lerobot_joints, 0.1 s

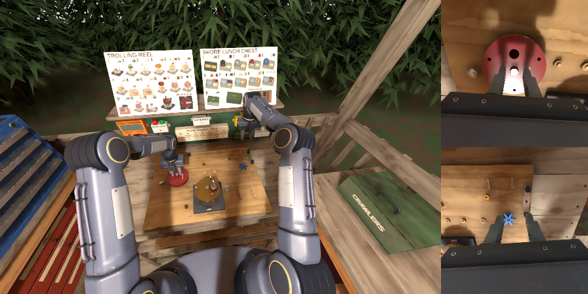R joints 1 57 8 38 -27 87 1, 656 -240 184, 0 0 -100, 9 -100 0, 38. L joints -11 50 -9 81 -17 52 16, 554 161 60, 0 0 -100, 0 -100 0, 30. Torso joints 566. Base. Camera 56 -11 723, 71 -10 -70, -14 -99 0
{"right_j1.pos": 0.8, "right_j2.pos": 56.9, "right_j3.pos": 7.7, "right_j4.pos": 38.5, "right_j5.pos": -26.8, "right_j6.pos": 86.6, "right_j7.pos": 0.6, "right_grip.pos": 35, "left_j1.pos": -11.2, "left_j2.pos": 50.3, "left_j3.pos": -9.1, "left_j4.pos": 81.2, "left_j5.pos": -16.8, "left_j6.pos": 52.1, "left_j7.pos": 16.3, "left_grip.pos": 27, "t1.pos": 565.5, "forward.pos": 0.0, "left.pos": 0.0, "turn_left.pos": 0.0}

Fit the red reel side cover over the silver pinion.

{"right_j1.pos": 0.8, "right_j2.pos": 56.9, "right_j3.pos": 7.7, "right_j4.pos": 38.5, "right_j5.pos": -26.8, "right_j6.pos": 86.6, "right_j7.pos": 0.6, "right_grip.pos": 35, "left_j1.pos": -10.9, "left_j2.pos": 51.0, "left_j3.pos": -9.2, "left_j4.pos": 81.3, "left_j5.pos": -16.9, "left_j6.pos": 51.1, "left_j7.pos": 16.3, "left_grip.pos": 27, "t1.pos": 565.6, "forward.pos": 0.1, "left.pos": -0.1, "turn_left.pos": 0.0}
